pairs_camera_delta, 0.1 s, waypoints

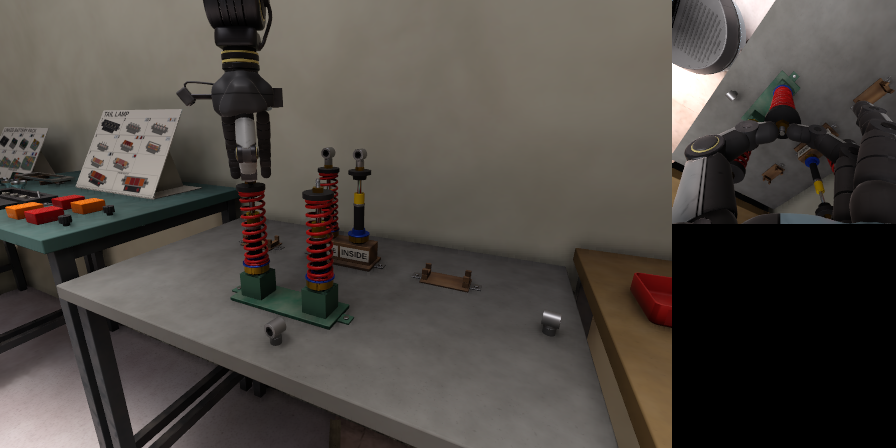R -155 -83 620, 1 95 30, -22 -30 93, 9, tips 0 -19 158, 30 98 175, 0 13 160, -30 98 176. Camera 343, 0 -95 -30

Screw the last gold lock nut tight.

position x=+1 y=+0 z=+0 rotation rx=+0.0 ry=+32.1 rz=+10.0 grip=-9 thumb thumb_x=+0 thumb_y=+11 thumb_z=-6 index index_x=+0 index_y=-4 index_z=+2 middle middle_x=+0 middle_y=-17 middle_z=-10 ring ring_x=+0 ring_y=-1 ring_z=+0
